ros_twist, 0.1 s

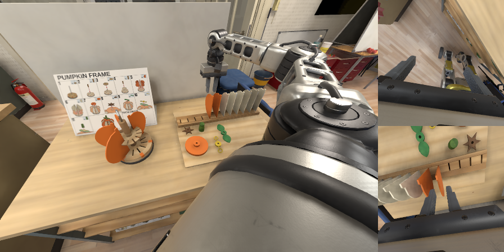R 397 -558 192, 0 0 -100, 57 82 0, 24. L 280 249 302, 0 0 -100, 0 -100 0, 110. Base. Head -48 45. Camera 94 -60 508, 47 -52 -71, -74 -67 0

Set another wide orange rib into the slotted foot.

right_twist: {linear: {x: 0.000, y: -0.005, z: -0.004}, angular: {x: 0.00, y: 0.00, z: 0.00}}
right_gripper: {position: 0.024}
left_twist: {linear: {x: 0.000, y: 0.000, z: 0.000}, angular: {x: 0.00, y: 0.00, z: 0.00}}
left_gripper: {position: 0.110}
cmd_vel: {linear: {x: 0.000, y: 0.000}, angular: {z: 0.00}}
head: {pan: 0.00, tilt: 0.00}
